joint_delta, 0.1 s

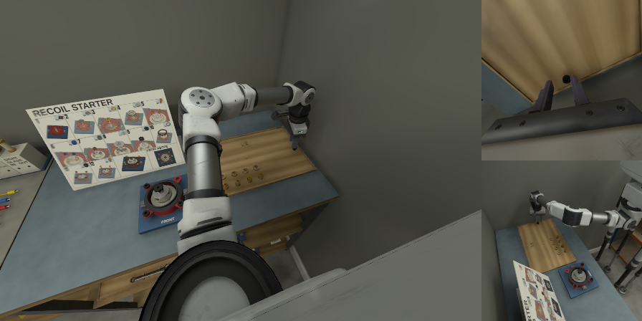R joints 2 104 104 82 71 73 -153, 677 -411 65, -3 -10 -99, 96 -29 1, 34. Torso joints 646. Base. Camera 243 -25 574, 61 -21 -76, -32 -95 0

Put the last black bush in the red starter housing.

R522487508472508494506500 B500500500
